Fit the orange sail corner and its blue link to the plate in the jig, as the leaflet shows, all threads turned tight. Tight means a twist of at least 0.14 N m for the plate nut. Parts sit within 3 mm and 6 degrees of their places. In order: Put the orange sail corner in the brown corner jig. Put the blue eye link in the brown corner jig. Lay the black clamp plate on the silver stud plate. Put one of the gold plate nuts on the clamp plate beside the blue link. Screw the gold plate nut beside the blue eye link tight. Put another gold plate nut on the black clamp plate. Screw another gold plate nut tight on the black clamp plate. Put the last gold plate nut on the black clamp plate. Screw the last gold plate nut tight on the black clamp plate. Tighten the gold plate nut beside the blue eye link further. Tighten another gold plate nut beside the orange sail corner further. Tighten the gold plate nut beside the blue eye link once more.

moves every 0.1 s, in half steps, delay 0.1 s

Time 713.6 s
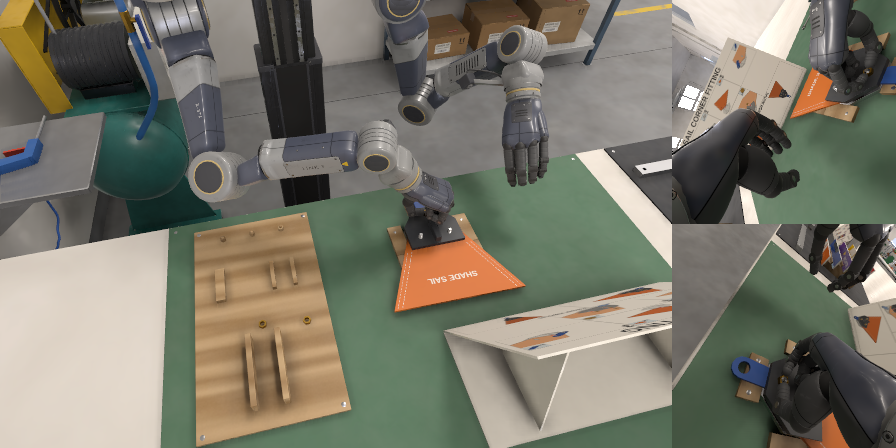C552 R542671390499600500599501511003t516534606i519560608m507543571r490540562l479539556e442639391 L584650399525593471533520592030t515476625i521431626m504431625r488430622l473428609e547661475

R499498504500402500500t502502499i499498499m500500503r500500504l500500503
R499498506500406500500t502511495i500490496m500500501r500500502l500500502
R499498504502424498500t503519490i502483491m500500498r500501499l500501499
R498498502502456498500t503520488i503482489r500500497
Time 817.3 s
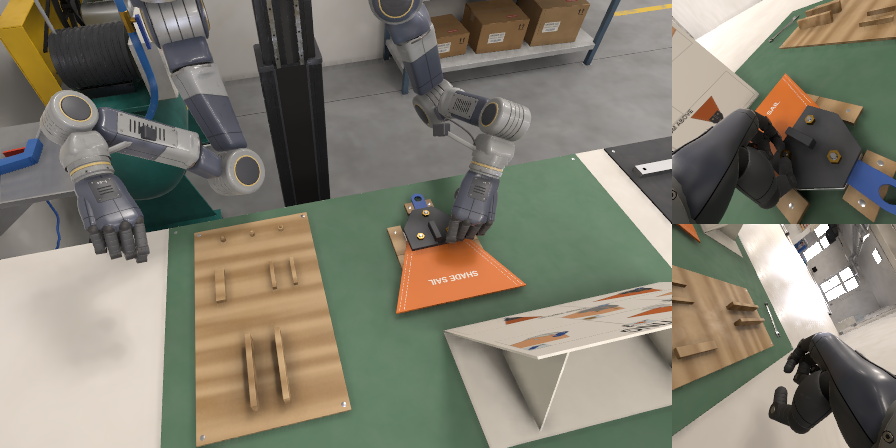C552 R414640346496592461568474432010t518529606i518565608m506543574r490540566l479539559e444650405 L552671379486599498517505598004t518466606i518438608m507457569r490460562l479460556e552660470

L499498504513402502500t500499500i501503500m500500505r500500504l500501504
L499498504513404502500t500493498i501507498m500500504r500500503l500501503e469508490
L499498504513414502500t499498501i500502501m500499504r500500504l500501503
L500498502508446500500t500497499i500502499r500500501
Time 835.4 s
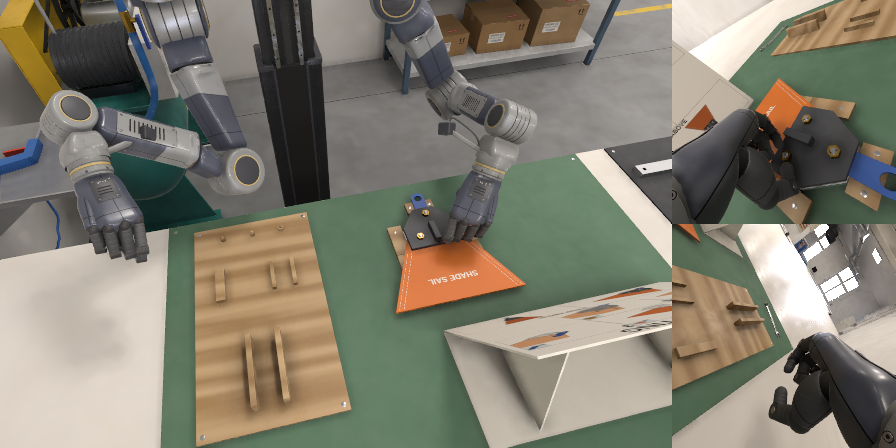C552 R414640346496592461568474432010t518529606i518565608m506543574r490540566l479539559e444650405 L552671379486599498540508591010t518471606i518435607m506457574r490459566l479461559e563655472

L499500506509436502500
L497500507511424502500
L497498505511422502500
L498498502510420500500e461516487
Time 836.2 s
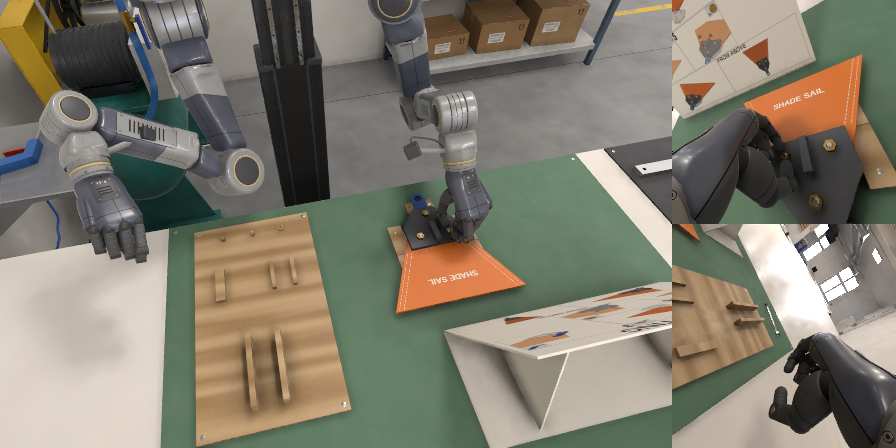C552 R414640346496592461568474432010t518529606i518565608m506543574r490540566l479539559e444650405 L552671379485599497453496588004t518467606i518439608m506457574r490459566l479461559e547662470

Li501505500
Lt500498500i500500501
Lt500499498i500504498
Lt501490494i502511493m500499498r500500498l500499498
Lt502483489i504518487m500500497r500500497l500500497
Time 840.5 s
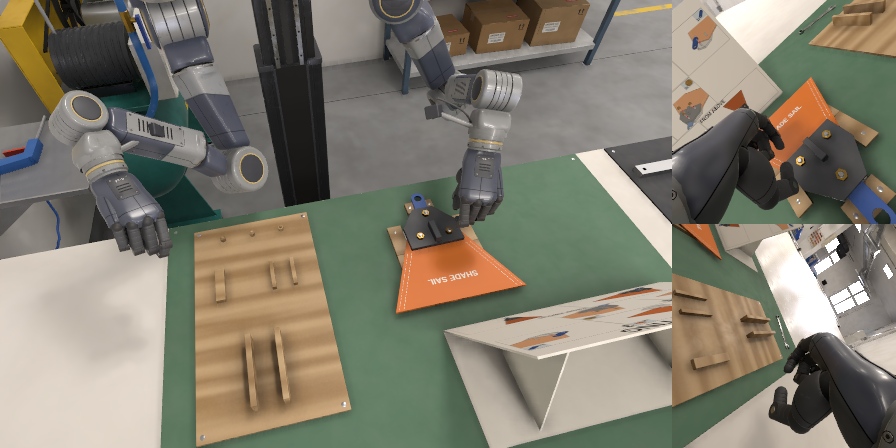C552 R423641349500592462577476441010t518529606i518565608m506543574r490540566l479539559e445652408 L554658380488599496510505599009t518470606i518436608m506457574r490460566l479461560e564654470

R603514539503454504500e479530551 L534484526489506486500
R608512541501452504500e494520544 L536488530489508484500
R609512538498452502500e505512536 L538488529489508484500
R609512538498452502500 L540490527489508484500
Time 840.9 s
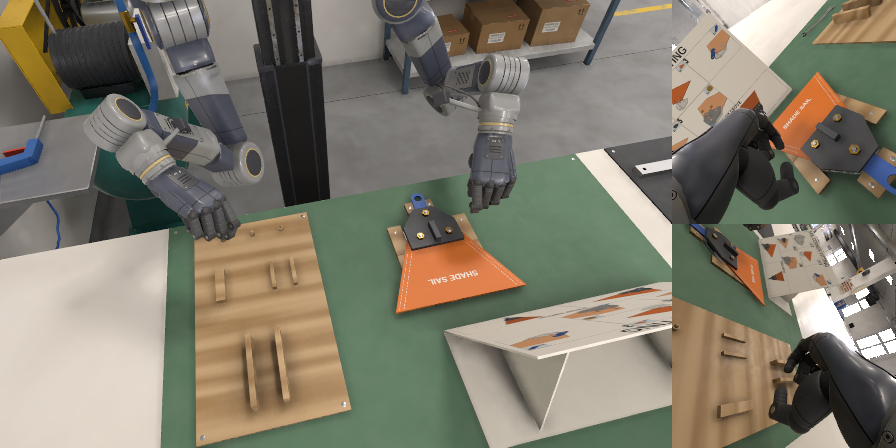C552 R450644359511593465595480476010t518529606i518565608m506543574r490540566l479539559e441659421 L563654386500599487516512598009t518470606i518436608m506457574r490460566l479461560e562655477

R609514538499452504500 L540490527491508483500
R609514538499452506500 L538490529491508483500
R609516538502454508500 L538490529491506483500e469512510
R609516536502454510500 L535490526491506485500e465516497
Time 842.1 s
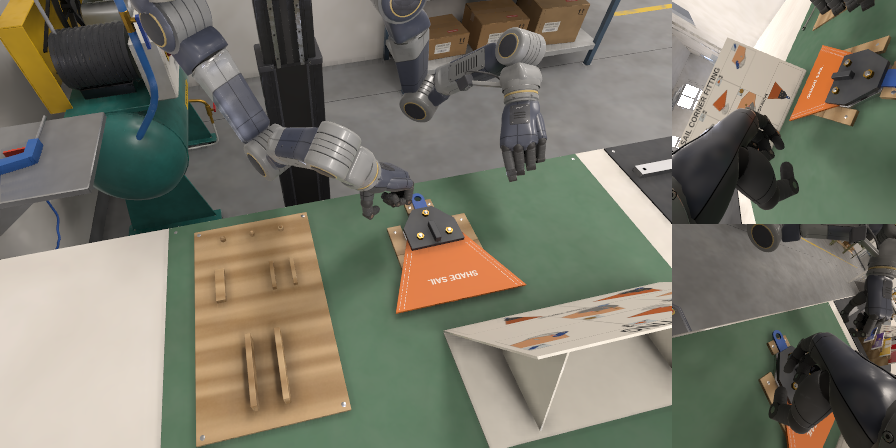C552 R524657385506599491567503574010t518529606i518565608m506543574r490540566l479539559e465645416 L583650398524592471533521592009t518470606i518436608m506457574r490460566l479461560e548661478

R593516529512460510500
R580518525512466508500
R552528518507478505500
R524538510504488499500
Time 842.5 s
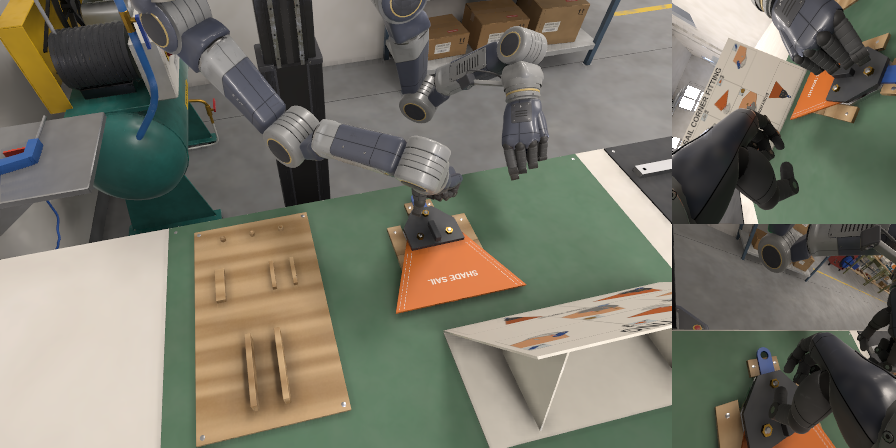C552 R541663391499600499546501589010t518529606i518565608m506543574r490540566l479539559e476631411 L584650399524592471533521592009t518470606i518436608m506457574r490460566l479461560e548661478

R507534503502496498500
R500522500
R498510500
hold
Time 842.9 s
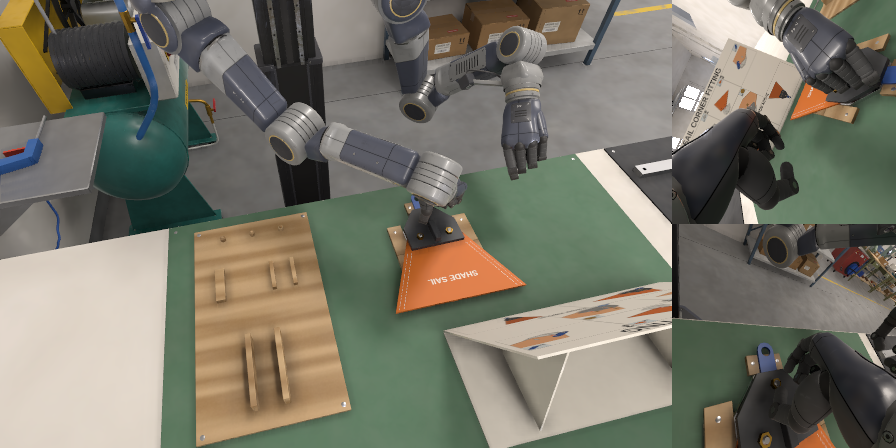C552 R543668391499600500545500590010t518529606i518565608m506543574r490540566l479539559e476631410 L584650399524592471533521592009t518470606i518436608m506457574r490460566l479461560e548661478

hold
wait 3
R496498501
R494498501 L496498501
R494498501
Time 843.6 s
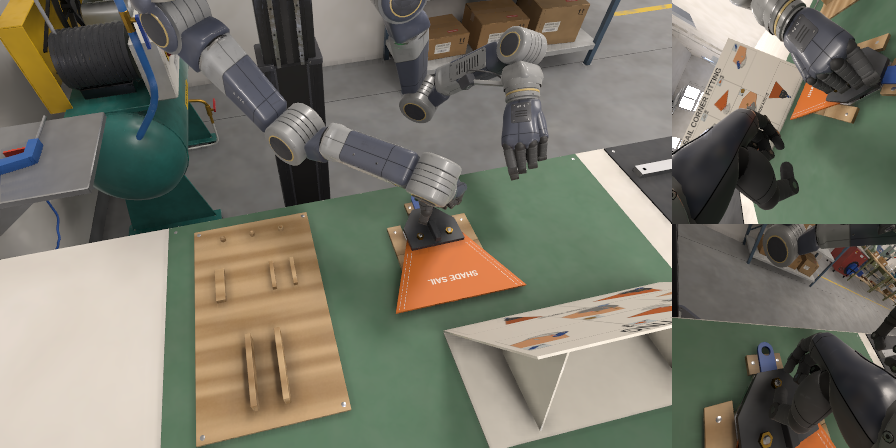C552 R543668391500600500545500589010t518529606i518565608m506543574r490540566l479539559e476631410 L584650399524593471533521592009t518470606i518436608m506457574r490460566l479461560e548661478

hold
hold
R494506499500510500500
R493512497500522500500t500501500i500499500
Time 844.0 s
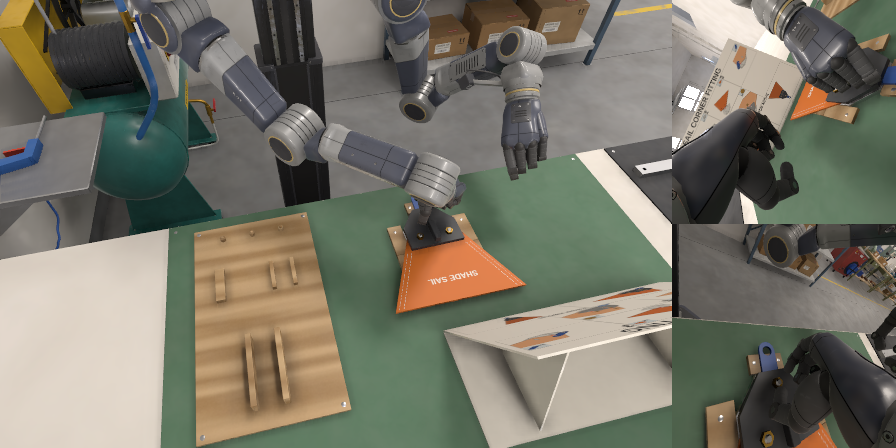C552 R542668391500600500545500589010t518529606i518565608m506543574r490540566l479539559e476632411 L584650398524592471533521592009t518470606i518436608m506457574r490460566l479461560e548661478

R494512499500528500500
R496508501500526500500t499504500i500496500
R496504503500516500500t499505500i500495500
Rt500504500i501495500
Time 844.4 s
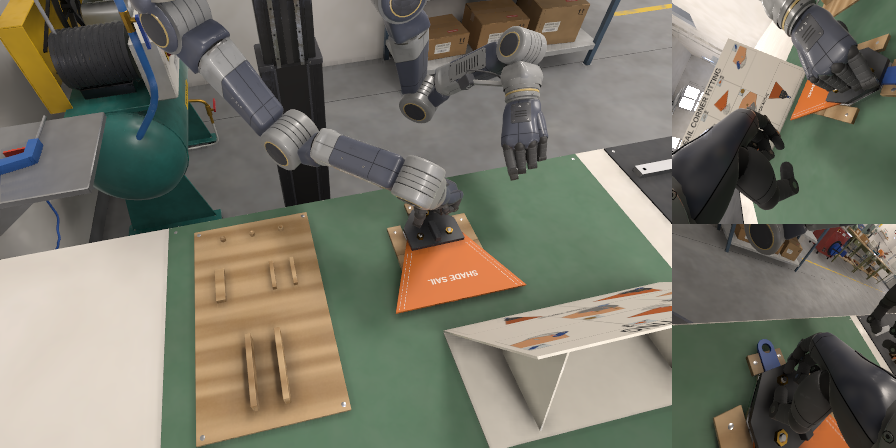C552 R541671390499600501562500579007t517531606i518563608m506543574r490540566l479539559e472638414 L583650398524592471533521592009t518470606i518436608m506457574r490460566l479461560e548661478

Ri501495500
Rt500502500i500497500
Ri500500499
Rt501505497i501492496m500500499r500500499l500500499
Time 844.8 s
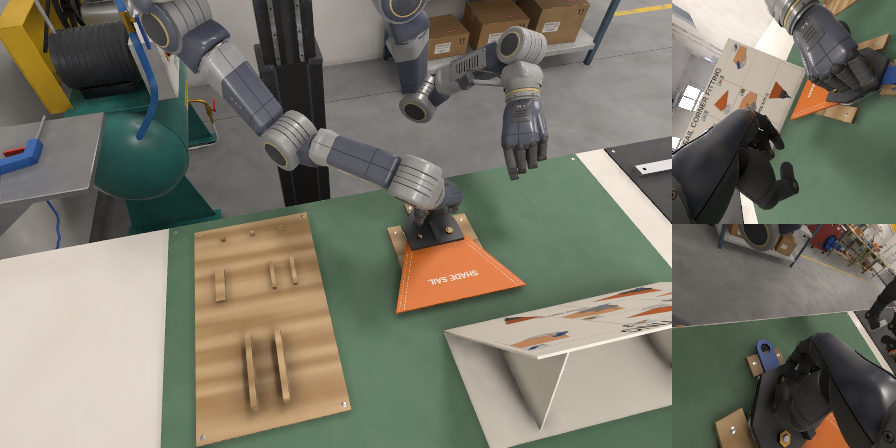C552 R542671390500600500562500578002t517534607i518560608m506543574r490540566l479539559e472638414 L584650398524593471533521592009t518470606i518436608m506457574r490460566l479461560e548661478

Rt502513492i503485491m500500497r500500497l500500498
R498500500500504500500t503519487i505480486l501500497
R496500501500522500500m500500497r500500497
R496500501500540500500t503520487i505479486m500500497r500500497l501501497
R496500501500548500500i505479486m500500497e484534536
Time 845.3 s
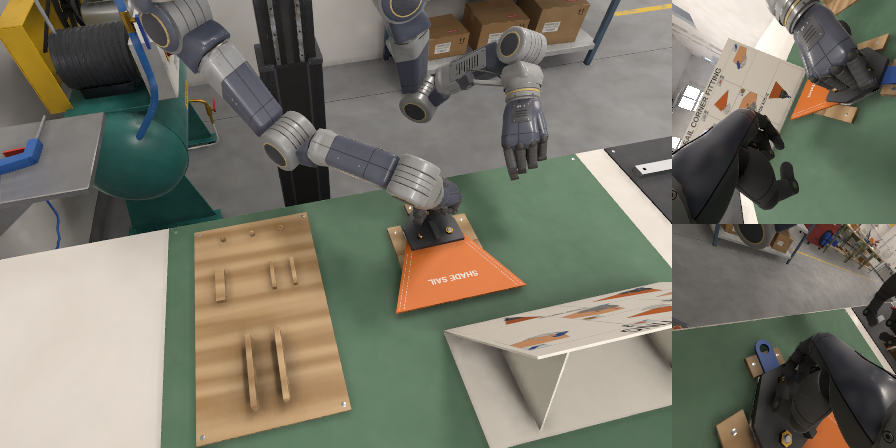C552 R542671390499600501568500574001t517535606i518559608m506543571r490540563l479539556e471640415 L584650399524593471533521592009t518470606i518436608m506457574r490460566l479461560e548661478

R496500499498550500500m500500497r500500497l500500498
R496500499498550500500m500500497r500500497l500500498
R496500499500548498500
R496500499500530498500m500500497r500501498l500501498
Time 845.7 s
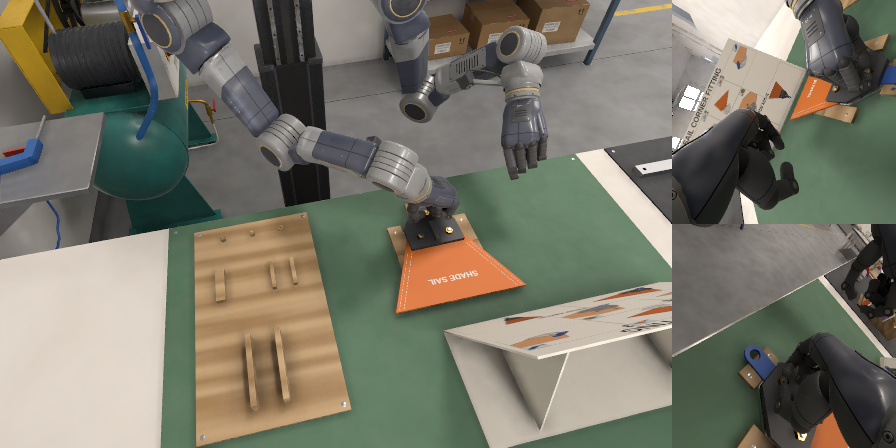C552 R541671390499600500590501544001t515535606i518558608m506544568r490540559l479540554e467647423 L584650399524592471533521592009t518470606i518436608m506457574r490460566l479461560e548661478

R496500499500512500500
hold
Rm500501498r499501499l500501499
Rt505516491i504483490
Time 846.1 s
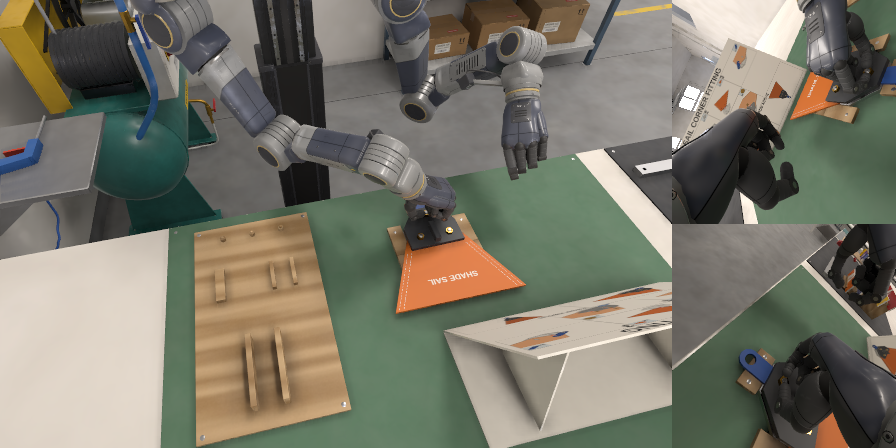C552 R541671390500600501595500532001t515535606i518558608m506544564r490541557l478541552e465649425 L584650399524593471533521592009t518470606i518436608m506457574r490460566l479461560e548661478

Rt502506497i501494497m501500500r500500499
Rt500499500i500501500m500499501r501499501l500499501
Rt500497500i500502500
Rt500496501i500503500
Rt500495500i500504500
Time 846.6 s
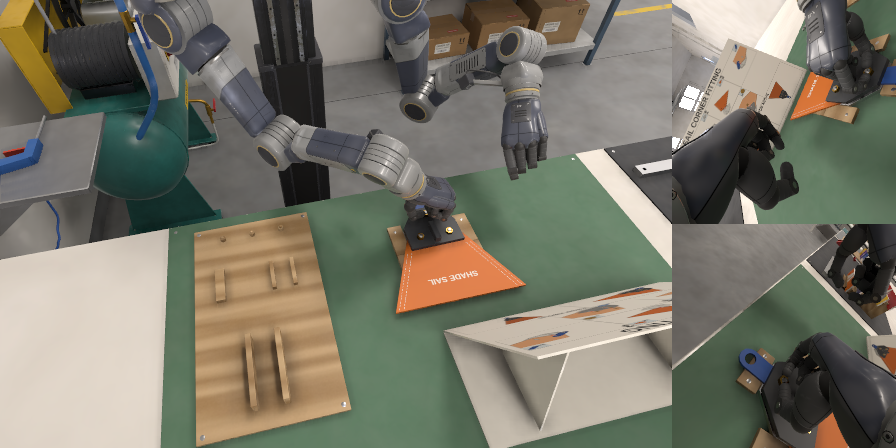C552 R541671390500600500595500531003t515534606i518560608m506543564r491540558l478540552e465649425 L584650398524592471533521592009t518470606i518436608m506457574r490460566l479461560e548661478

Rt500497500
Ri499503500
Ri499503500
hold
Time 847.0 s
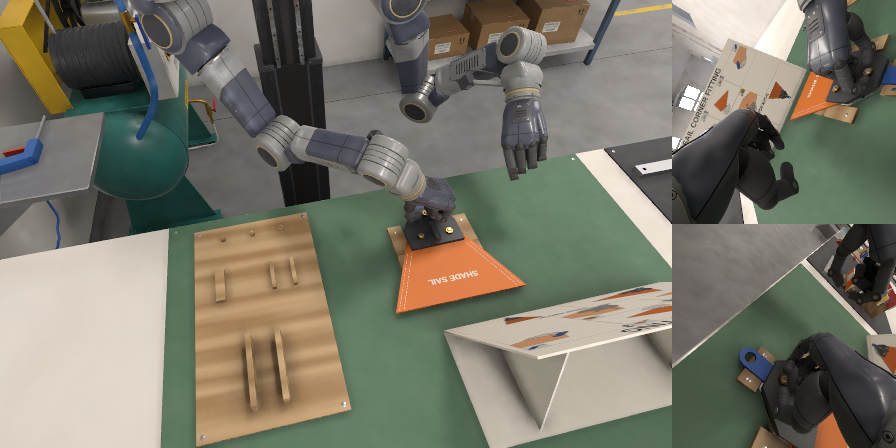C552 R541671390500600500595500531008t515530606i518564608m506543564r491540558l478540552e465649425 L584650398524592471533521592009t518470606i518436608m506457574r490460566l479461560e548661478

Ri500501500
Ri500499500
hold
R498494500
R498476500
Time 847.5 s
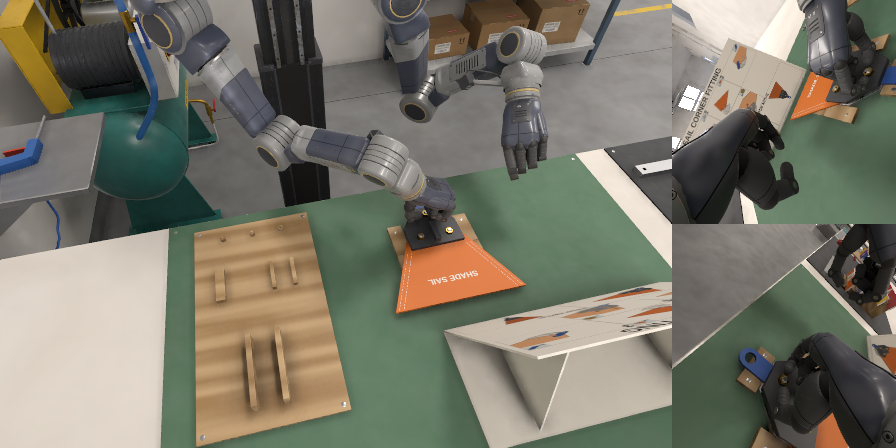C552 R541671390500600500595500531009t515530606i518564608m506543564r491540558l478540552e465649425 L584650398524593471533521592009t518470606i518436608m506457574r490460566l479461560e548661478

R495456497500508498500t501499500i500501500m500500504r499500503l500500502
R491454485501530496500t502499500m500500506r499500504l500500503
R489462474503550493500m500500506r500499504l500499503
R485478466504566491500t502499500m500500506r500500502l501498503
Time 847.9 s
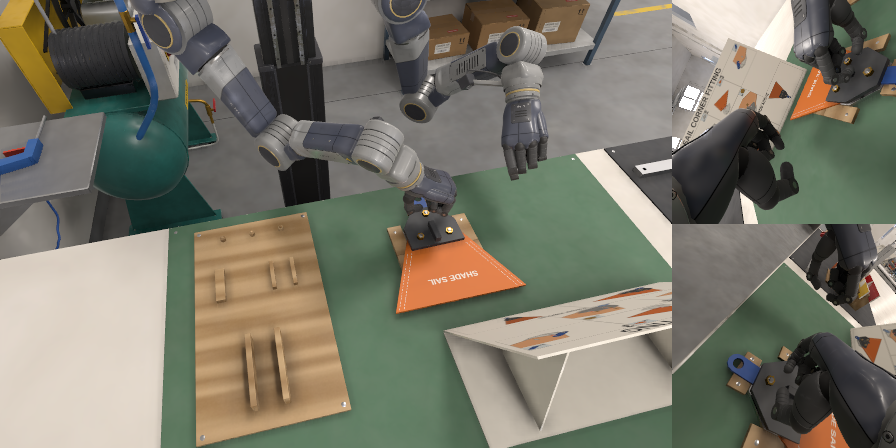C552 R541663387502600501599498516010t516529606i518565608m506543569r490540561l478540555e466649425 L584650398524593471533521592009t518470606i518436608m506457574r490460566l479461560e548661478

R482492461506574491500r500500502l501499503e484520532
R482498461508576490500t501500500r500500502l501499503
R485502462508572490500r500500502
R488518472507554493500r500500502l500500502
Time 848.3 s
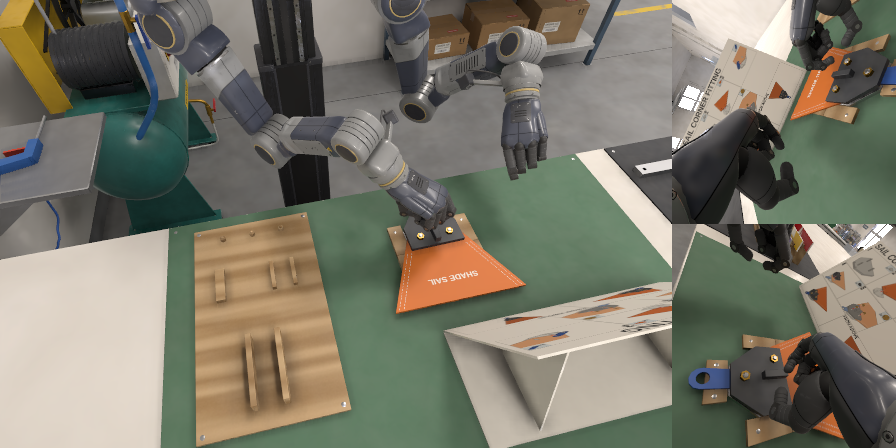C552 R537661378512599503589491456010t517529606i518565608m506543573r490540564l479538558e461653432 L584650399524593471533521592009t518470606i518436608m506457574r490460566l479461560e548661478

R493534483504534497500
R495534493502516500500r500501501
R496524501
R498512502r500500501
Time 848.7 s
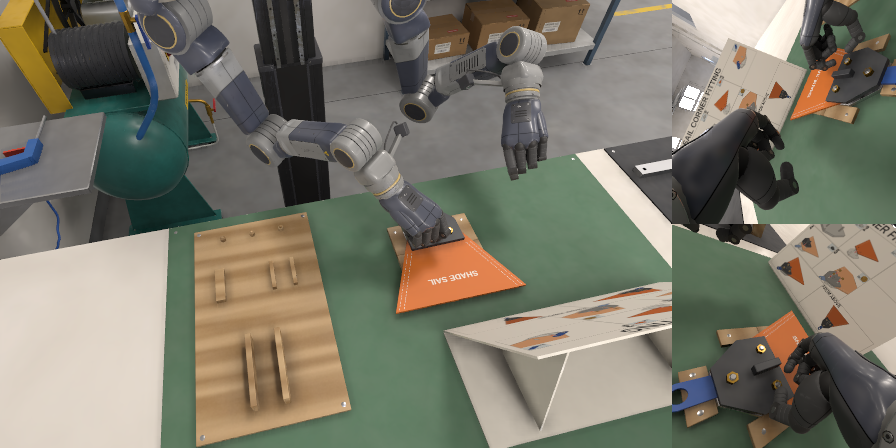C552 R537667375513599504581491442010t517529606i518565608m506543574r490540565l479539560e459655434 L584650398524593471533521592009t518470606i518436608m506457574r490460566l479461560e548661478

hold
hold
hold
R494504503504536501500t500501500i500499500
R493512505509570502500
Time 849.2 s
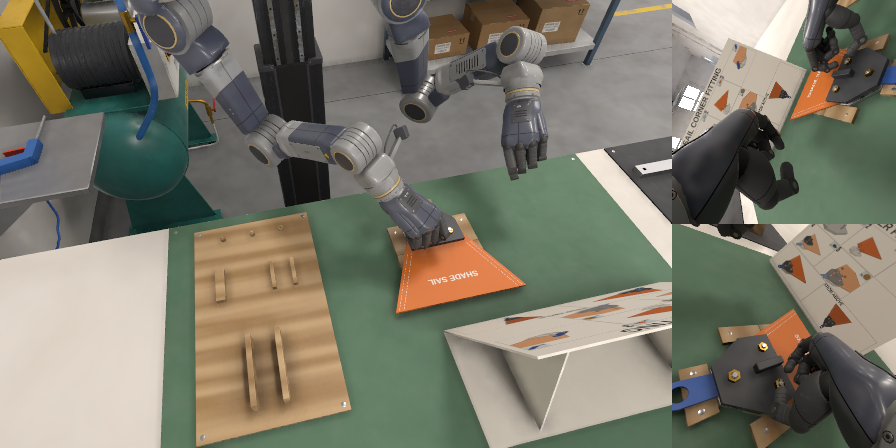C552 R537669375513599504579492439010t517529606i518565608m506543574r490540566l479539560e458656436 L584650398524593471533521592009t518470606i518436608m506457574r490460566l479461560e548661478

R495512505511580502500
R497508505509576502500t500504500i500495500
R498502502504548501500t500504500i501494500e523486516
R498498500502518500500t500504500
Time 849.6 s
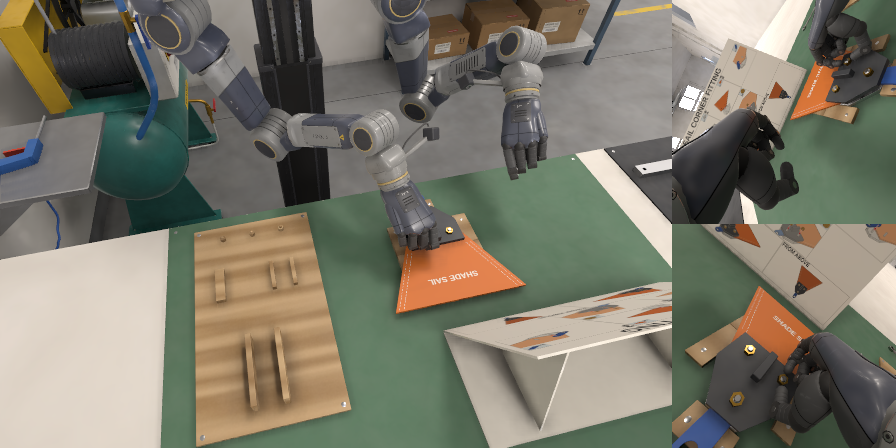C552 R536671376514599503534498406007t517531606i518563608m506543574r490540566l479539560e462654440 L584650399524592471533521592009t518470606i518436608m506457574r490460566l479461560e548661478

Ri501494500
Rt500502500i500499499
Rt500501498i500496497
Rt501509494i502489492m500500498r500500498l500501498
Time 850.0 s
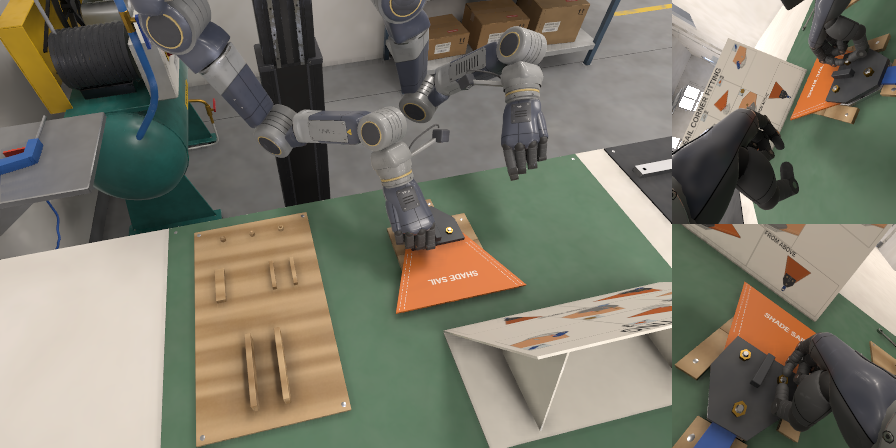C552 R536671376514599503531499405002t518534607i518559609m506543574r490540566l479539560e462654441 L584650398524593471533521592009t518470606i518436608m506457574r490460566l479461560e548661477

Rt502517489i504482488m500500497r500500497l501500497
R498500502500502500500m500500497
R499498504502520500500t502514493i503484492m500500497r500500497l501501497
R499500504504540501500t502509496i502489495m500500497r500500497l501501497
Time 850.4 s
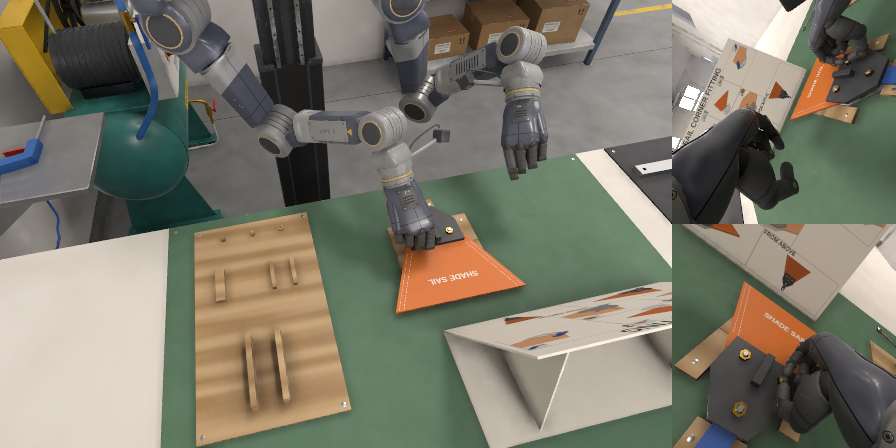C552 R536671376514599503528499404001t517534605i518558607m506543571r490540563l479539557e463654441 L584650398524593471533521592009t518470606i518436608m506457574r490460566l479461560e548661477

R499500504506548501500m500500497
R499500504506550501500t502512493i502487492m500500497r500500497l500500498
R499500504507550503500t503514492i503485491m500500497r500500497l500500498
R498500502507546503500t504517490i503483489m500500497l500500498
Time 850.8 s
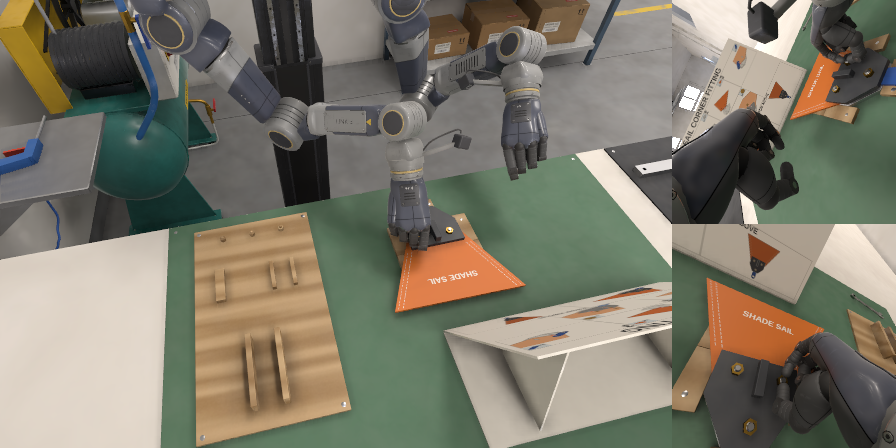C552 R536671376514599502488504401001t517534606i521557608m506543566r491540559l479540554e470648441 L584650398524592471533521592009t518470606i518436608m506457574r490460566l479461560e548661477

R498500502504528501500t503518489i501482488m500500497r499501498l500501498
R496500503502510500500t505520487i503480486m500501498
hold
Rm500501499r500501499l500501499
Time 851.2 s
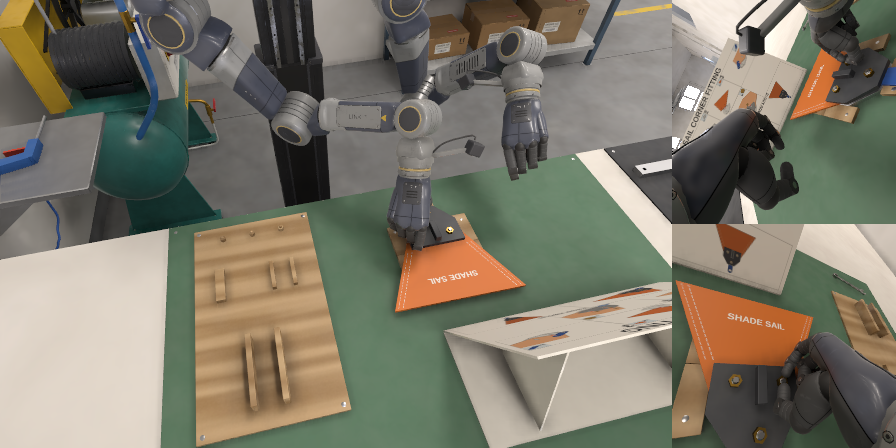C552 R536671376514599503475506403001t516534606i519557608m506544564r490541558l479541552e473646441 L584650398524593471533521592009t518470606i518436608m506457574r490460566l479461560e548661478

Rt504516491i503484490
Rt502506497i501494497
Rt500499500i500501500m500499501r500499501l500499501
Rt500497500i500502500
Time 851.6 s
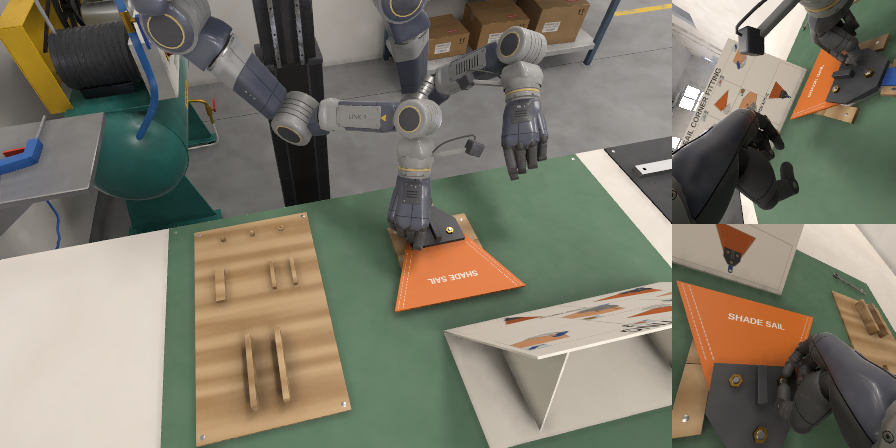C552 R536671376514599503475506403002t516534606i519558608m506544563r490541557l478542551e473646441 L584650398524593471533521592009t518470606i518436608m506457574r490460566l479461560e548661477

Rt500496501i500504500
R498500500t500495501i500505500
Rt501497500i499506500m500500504r500500502l500500502
Rt501499500i498506500m500500506r500501505l501498503
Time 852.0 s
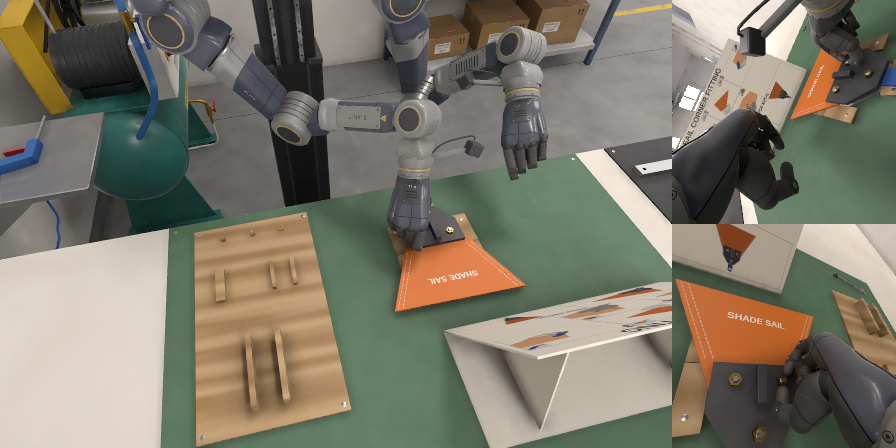C552 R536671376514599503475506403009t516529607i519562608m506543565r490540558l478540552e473646441 L584650399524592471533521592009t518470606i518436608m506457574r490460566l479461560e548661478

Rm500501507l501499505
Rt501501500i499503500m500500506r500499503l500500503
Rm500500504r500499503l500500503
Rm500500503r500500502
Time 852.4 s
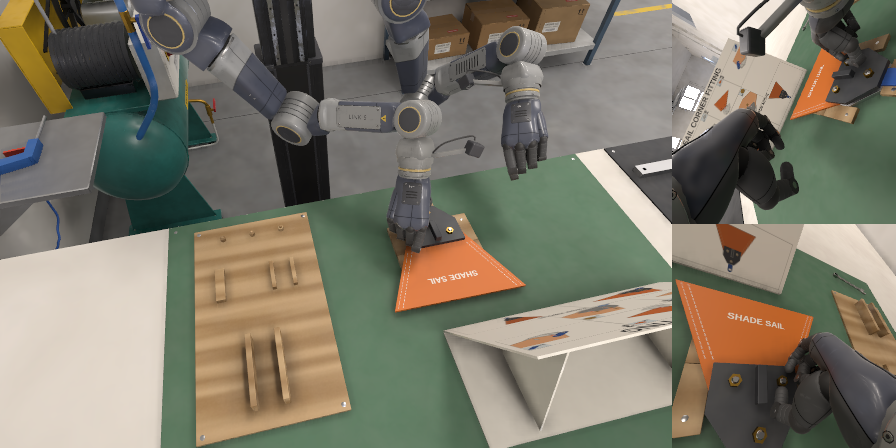C552 R536671376514599503475506403010t517530607i517566608m506543572r490540563l478540557e473646441 L584650398524593471533521592009t518470606i518436608m506457574r490460566l479461560e548661478

Ri499500500r500500502l501499502
Ri500499500r500500502
Rl500500501
R498500502i500498501
R498502502r500501500
hold
Ri500499500
hold
Ri500499500
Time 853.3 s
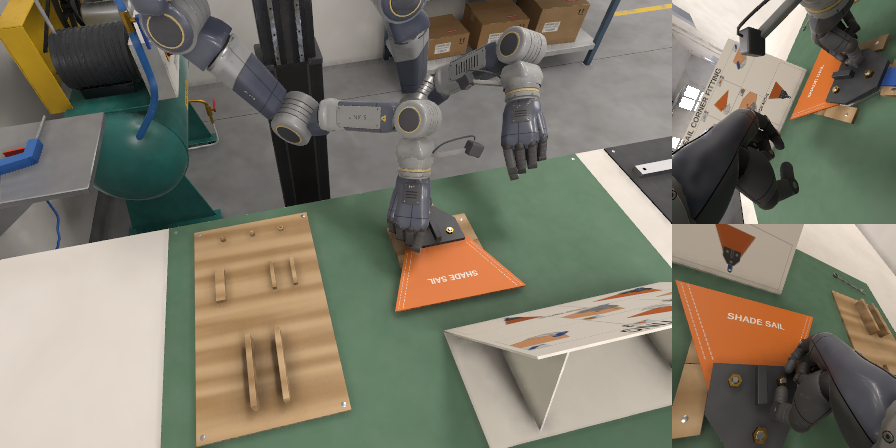C552 R536671376514599502475506403009t517530607i518564608m506544574r490540566l479539559e473646441 L584650398524592471533521592009t518470606i518436608m506457574r490460566l479461560e548661477

R498502502498476498500
R498502502493434497500
R496502503487406498500
R498500500485396497500 L496498501500500498500
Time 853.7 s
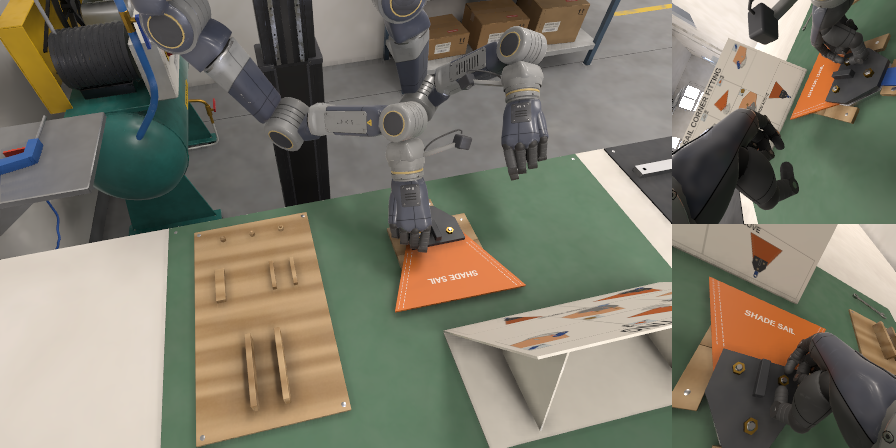C552 R536671376513599503517501401008t517530606i518564607m506544574r490540566l479539559e465652441 L584650399524593471533521592009t518470606i518436608m506457574r490460566l479461560e548661478

R498500498485394497500
R498500498485394497500t500499500e467516476
R498500498489418496500t500504500i501495500
R498500498493460495500
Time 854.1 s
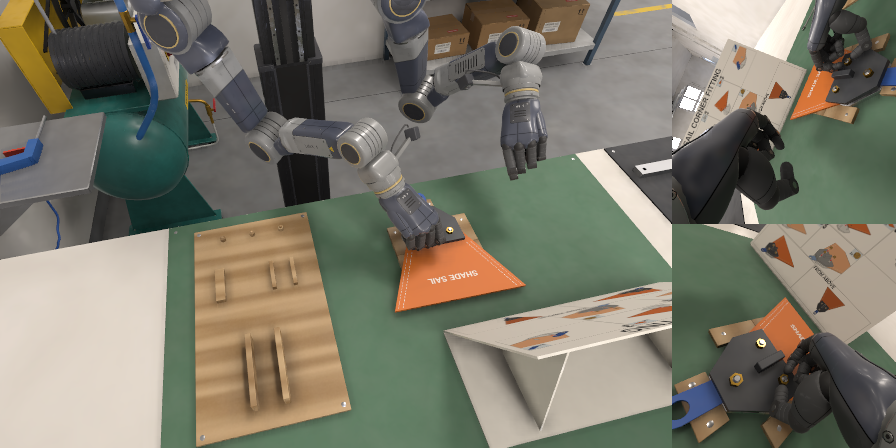C552 R536671376513599503578492438007t518531606i518563608m506544574r490540566l479539559e457656436 L583650398525592471533520592009t518470606i518436608m506457574r490460566l479461560e548661477

Ri501495500
Ri500495500
Rt500502501i500500499
Rt500501499i501496498
Rt501509495i502488493m500500497r500500498l500501498
Rt502516489i504481488r500500497l501500497
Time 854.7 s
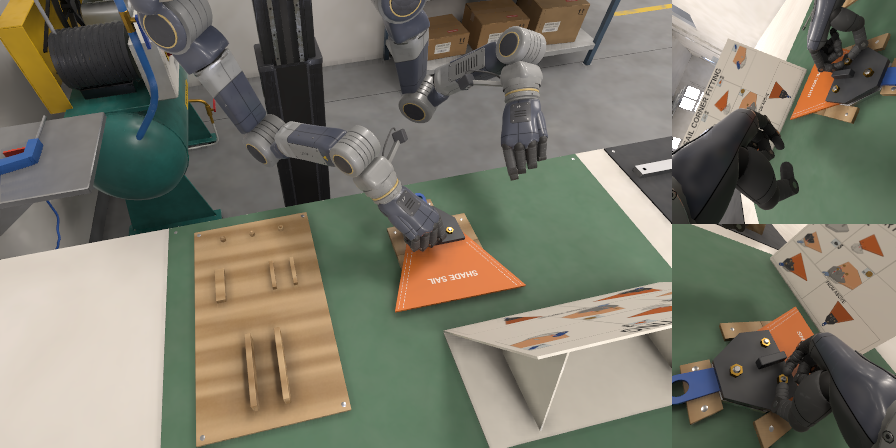C552 R537671376514599503581490442002t518535606i519559608m506544574r490540566l479539559e457656436 L584650398525592471533520592009t518470606i518436608m506457574r490460566l479461560e548661477

R498502502502514502500t502519488i504480487m500500497l501501497
R497502505507540503500t503520487i505479486m500500497r500500497l501501498
R497502505509556502500m500500497r500500497l500500498
R497502505508562500500t504520487m500500497l500500498
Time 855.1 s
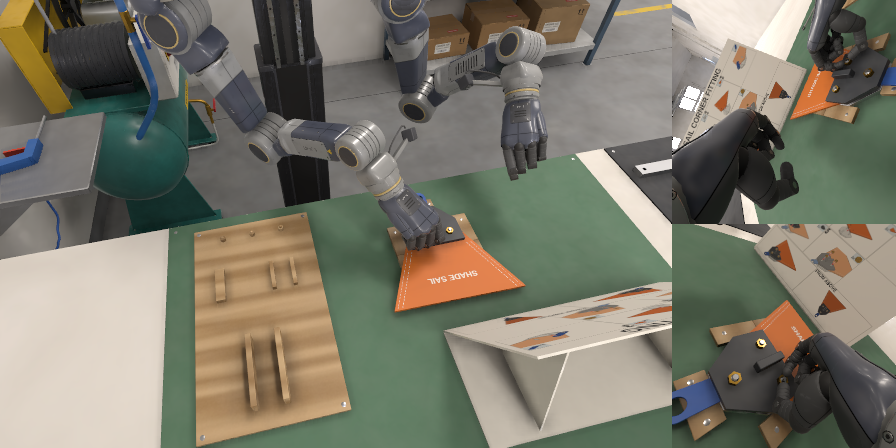C552 R537671376513599503564494423001t516535606i519558608m507544569r490540562l479540556e458656438 L584650398525592471533520592009t518470606i518436608m506457574r490460566l479461560e548661477

R497502505508564500500m500500497r500500497l500500498
R497502505509564502500
R497502505509564502500m500500497r500501497l500501498
R497502505509564502500
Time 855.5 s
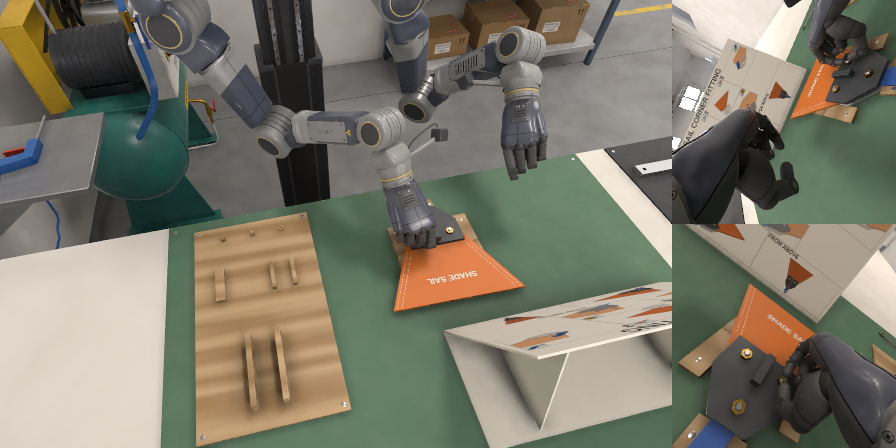C552 R536671376514599503522500402002t515535606i518558608m507544566r491541559l479540553e464653441 L583650398525592471533520592009t518470606i518436608m506457574r490460566l479461560e548661477

R499502506509564502500t506521486m500500497l500501498e547468509
R499502506509564502500m500501498r499501498
R501502504507550503500
R503502504504524501500
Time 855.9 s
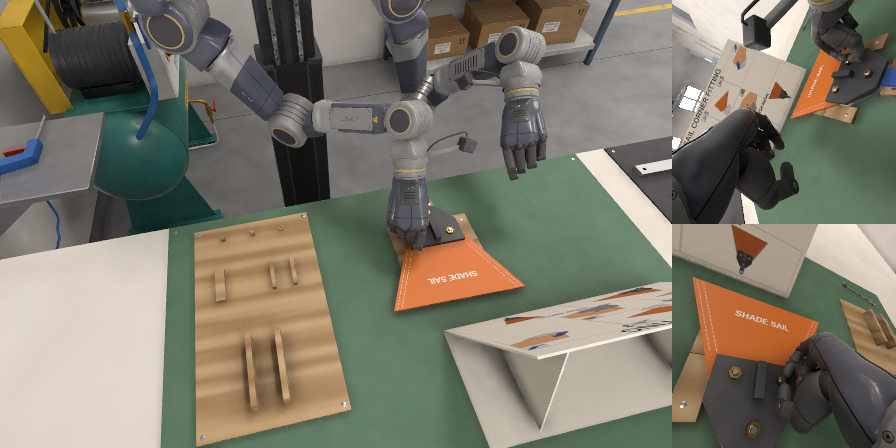C552 R536671376514599503481505402001t514535606i518558608m507544563r490542557l478541552e471648442 L583650398525592471533520592009t518470606i518436608m506457574r490460566l479461560e548661477

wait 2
Rt506517491i503484491r500501500
Rt502506497i501494497
Rt500499500i500501500r500499500
Rt500497500i500502500r500499500
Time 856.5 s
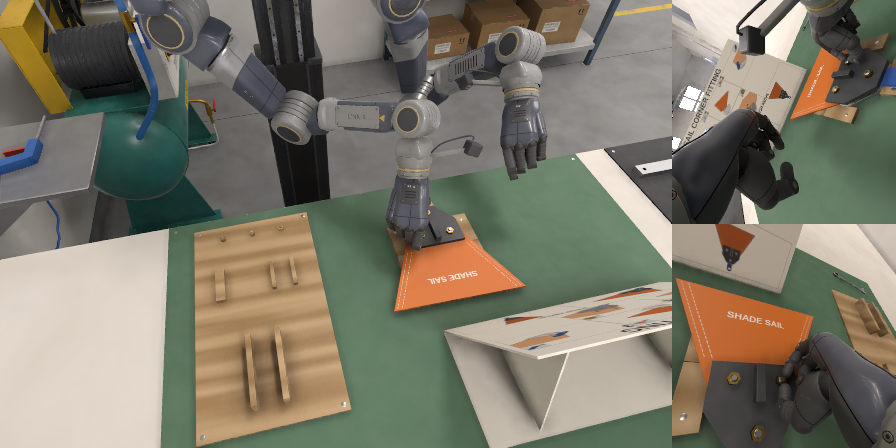C552 R536671376514599503475506403002t514535606i518558608m507545563r490542556l478541551e473646442 L583650398525592471533520592009t518470606i518436608m506457574r490460566l479461560e548661477

Rt500496500i500504500
Rt500495500i499505500
Rt502497500i499506501m500499505r500499504l500499501
Rt503499500i499506501m500498507l500498505
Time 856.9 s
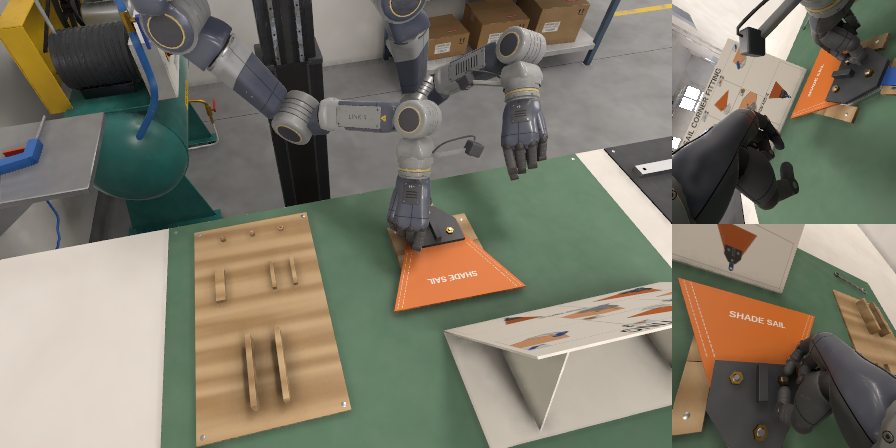C552 R536671377514599503476506403008t514530606i518562607m507544564r490541557l478541552e473646442 L584650399525592471533520592009t518470606i518436608m506457574r490460566l479461560e548661478

Rm500498508r500499507l500499504
Rt502500500i499504501m500500506l500499503
Ri499503502m500501504r500500504l501500502
Ri499503502r500500502
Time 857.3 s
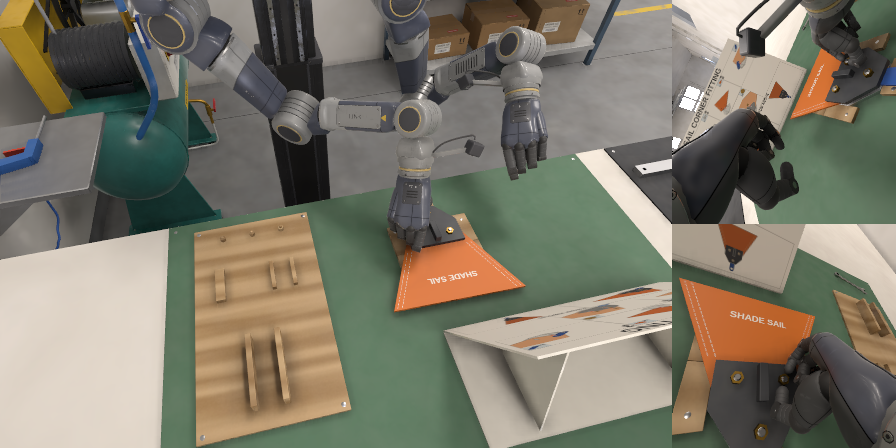C552 R536671377514599503476506403009t517530606i518564607m507543572r490540563l478540556e473646442 L584650399525592471533520592009t518470606i518436608m506457574r490460566l479461560e548661477

Rr500500502l500500502
R496500501500496500500l500500502
R496500499496466499500i499502502m500500501
R498502498491436498500
R498502498489422498500l500500501
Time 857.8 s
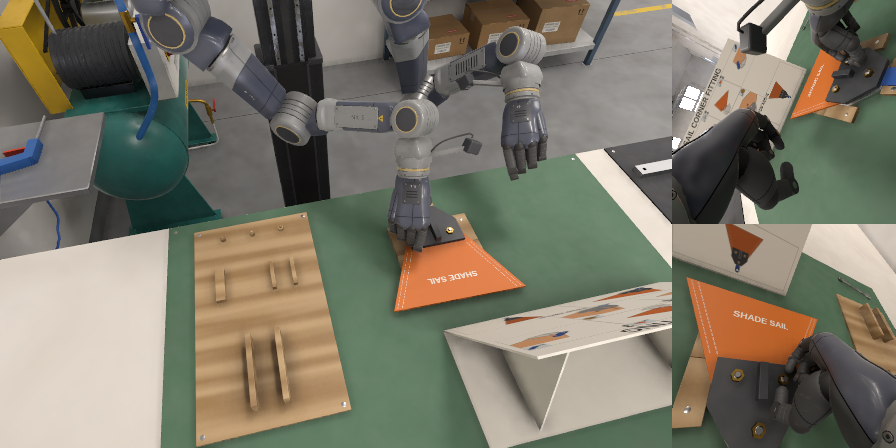C552 R536671377514599503486505401010t517530606i517565608m507544574r490540566l478539558e471648442 L584650398525592471533521592009t518470606i518436608m506457574r490460566l479461560e548661477

R498502498489418498500
R500500500489418496500i499500501
R500500500489424496500t500504500i500496500
R498500500493452497500i501494500
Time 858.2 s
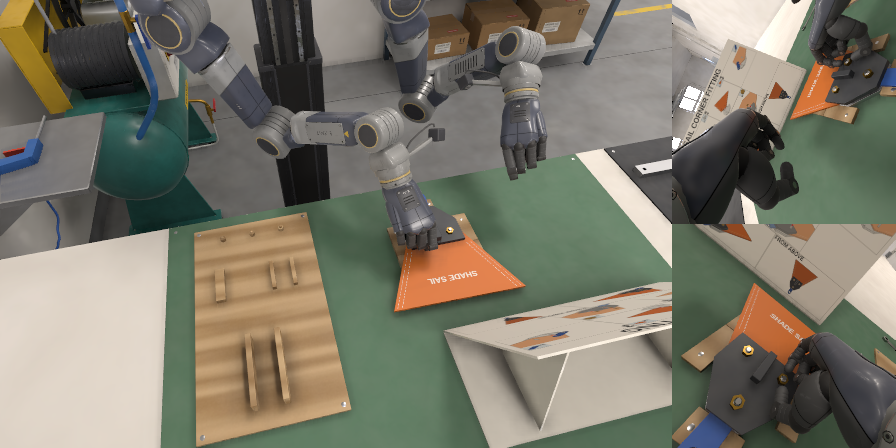C552 R536671376513599503551496414010t517530606i517566609m507544574r490540566l478539559e459656439 L583650398525592471533520592009t518470606i518436608m506457574r490460566l479461560e548661477

R496500501498482498500i501494499
R498500500t500502501i501494500
Ri500499500
Ri500500499
